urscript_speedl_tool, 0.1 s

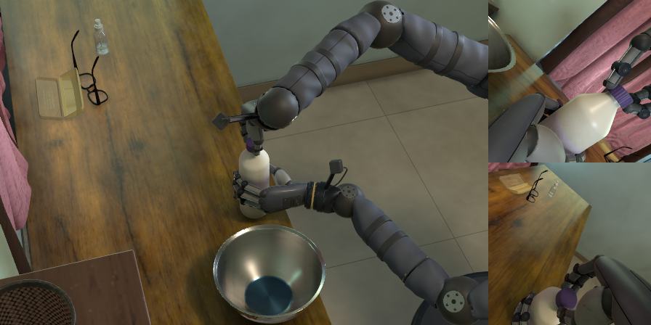R 13 1205 1143, 0 100 0, -25 0 97, 23, tips 14 28 124, 25 65 125, 6 67 125, -10 42 56, -22 42 51. L 2 1306 1159, -68 0 74, 74 0 68, 40, tips 15 -19 124, 21 -75 125, 4 -73 125, -13 -76 121, -28 -91 109. Camera 1419, 0 74 67, 100 1 0

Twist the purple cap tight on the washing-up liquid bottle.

speedl(in_tool([0.001, 0.002, -0.005, 0.00, 0.00, 0.00]), a=5) # right
rq_move(234) # right
set_thumb([-0.003, -0.078, 0.042]) # right
set_index([0.005, 0.036, 0.014]) # right
set_middle([0.004, 0.042, 0.021]) # right
set_ring([0.000, 0.000, 0.000]) # right
set_little([0.000, 0.000, 0.000]) # right
speedl(in_tool([0.000, 0.000, 0.000, 0.00, 0.00, 0.00]), a=5) # left
rq_move(189) # left
set_thumb([0.000, 0.000, 0.000]) # left
set_index([0.000, 0.000, 0.000]) # left
set_middle([0.000, 0.000, 0.000]) # left
set_ring([0.000, 0.000, 0.000]) # left
set_little([0.000, 0.000, 0.000]) # left
